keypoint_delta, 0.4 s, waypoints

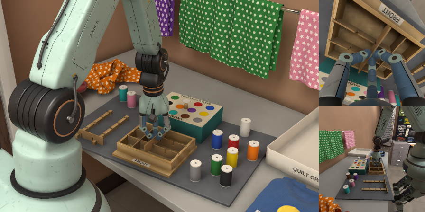R -13 754 1119, 4 100 -1, -85 4 53, 0, tips 0 -10 146, 6 4 146, -6 4 146. Base. Camera 1603, 0 50 86, 100 0 0

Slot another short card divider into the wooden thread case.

R500511500t500513493i485490490m514490490
